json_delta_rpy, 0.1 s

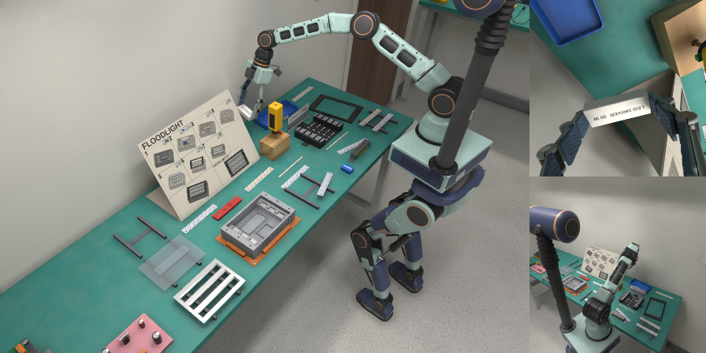R 641 364 146, 3 38 -93, -100 7 0, 89. Base. Camera -492 1201 1112, 56 -46 -69, -64 -77 -1

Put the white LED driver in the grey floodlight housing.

{"arm": {"position": {"x": -6.8, "y": -0.2, "z": 22.2}, "rotation": {"roll": 0.1, "pitch": -0.1, "yaw": -3.0}, "grip": 0.58}}
